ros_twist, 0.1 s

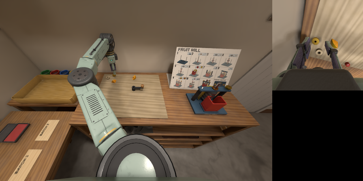R 870 189 871, -1 -1 -100, -95 -31 1, 46. Base. Head 0 49. Camera 234 0 1336, 66 0 -75, 0 -100 0

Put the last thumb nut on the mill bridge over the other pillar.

twist: {linear: {x: 0.001, y: 0.002, z: -0.059}, angular: {x: 0.00, y: 0.00, z: 0.00}}
gripper: {position: 0.046}
cmd_vel: {linear: {x: 0.000, y: 0.000}, angular: {z: 0.00}}
head: {pan: 0.00, tilt: 0.00}
